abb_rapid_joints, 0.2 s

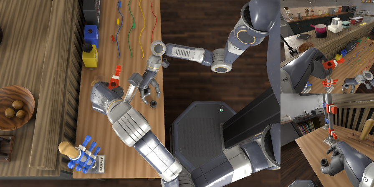R joints 35 9 -28 88 57 -85 -22, 416 -80 762, -34 59 -73, 86 51 0, 32, tips 15 14 125, 15 79 126, 7 43 74, -10 40 66, -22 39 60. L joints 20 83 -34 75 74 -92 38, 558 29 1174, -19 -55 -81, -94 33 0, 10, tips 15 -30 124, 15 -66 125, 7 -45 63, -10 -42 56, -22 -42 51. Torso joints 534. Base. Camera 480 329 1920, -1 -35 -94, -100 0 1
T_ROB_R: MoveAbsJ [34.8,8.7,-27.6,88.1,57.3,-84.9,-22.2], vmax, fine, tool0;
T_ROB_R: g_MoveTo 31.5;
T_ROB_R: Set_thumb [15.2,14.4,124.6];
T_ROB_R: Set_index [15.4,78.5,125.6];
T_ROB_R: Set_middle [6.6,43.3,74.2];
T_ROB_R: Set_ring [-9.8,39.9,65.8];
T_ROB_R: Set_little [-21.6,39.2,59.8];
T_ROB_L: MoveAbsJ [19.7,82.9,-34.5,75.4,74.4,-91.6,37.6], vmax, fine, tool0;
T_ROB_L: g_MoveTo 10.5;
T_ROB_L: Set_thumb [14.9,-29.8,124.3];
T_ROB_L: Set_index [15.3,-65.6,125.1];
T_ROB_L: Set_middle [6.8,-45.0,62.7];
T_ROB_L: Set_ring [-10.3,-42.4,56.0];
T_ROB_L: Set_little [-22.0,-41.8,50.9];
Set_torso [533.7];
Set_base [0.0,0.0,0.0];

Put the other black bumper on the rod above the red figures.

T_ROB_R: MoveAbsJ [34.5,7.7,-27.7,86.4,57.0,-83.2,-24.0], vmax, fine, tool0;
T_ROB_R: g_MoveTo 25.6;
T_ROB_R: Set_thumb [15.2,18.9,124.6];
T_ROB_R: Set_index [15.4,74.0,125.6];
T_ROB_R: Set_middle [6.6,43.3,74.3];
T_ROB_R: Set_little [-21.5,39.3,59.9];
T_ROB_L: MoveAbsJ [20.2,80.8,-33.1,76.2,75.4,-90.5,37.9], vmax, fine, tool0;
T_ROB_L: g_MoveTo 0.0;
T_ROB_L: Set_thumb [15.9,-39.8,121.8];
T_ROB_L: Set_index [16.7,-55.6,122.6];
T_ROB_L: Set_middle [6.9,-45.4,62.8];
T_ROB_L: Set_ring [-10.6,-42.2,55.7];
T_ROB_L: Set_little [-21.8,-41.7,50.4];
Set_base [0.0,0.1,0.0];
